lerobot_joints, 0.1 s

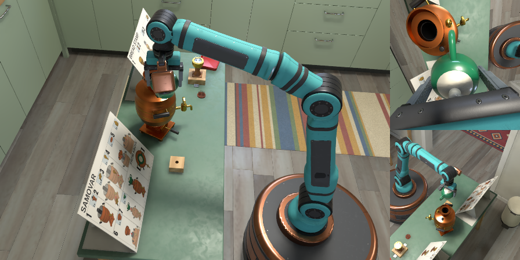R joints 8 10 69 1 101 -106, 734 -98 378, 0 1 -100, -99 -13 0, 102. Base. Camera 550 828 1194, 5 -66 -75, -99 -11 4
{"j1.pos": 8.5, "j2.pos": 10.0, "j3.pos": 69.2, "j4.pos": 0.7, "j5.pos": 100.8, "j6.pos": -105.8, "grip.pos": 92, "forward.pos": 0.0, "left.pos": 0.0, "turn_left.pos": 0.0}

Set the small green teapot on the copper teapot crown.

{"j1.pos": 12.1, "j2.pos": 14.7, "j3.pos": 60.0, "j4.pos": 0.4, "j5.pos": 105.1, "j6.pos": -121.4, "grip.pos": 83, "forward.pos": -0.1, "left.pos": 0.0, "turn_left.pos": 0.0}
